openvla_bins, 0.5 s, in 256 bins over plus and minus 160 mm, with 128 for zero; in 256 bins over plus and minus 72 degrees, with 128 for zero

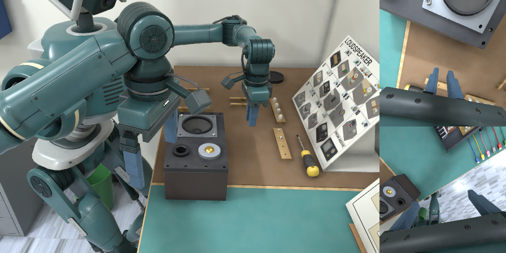R -57 49 539, 0 82 57, -38 53 -76, 110. L 178 -21 954, 0 82 58, -9 -58 81, 20. Base. Camera 656, 0 -82 -57

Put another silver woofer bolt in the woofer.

128 128 128 128 128 128 255 174 124 155 128 50 74 45 128 128 128
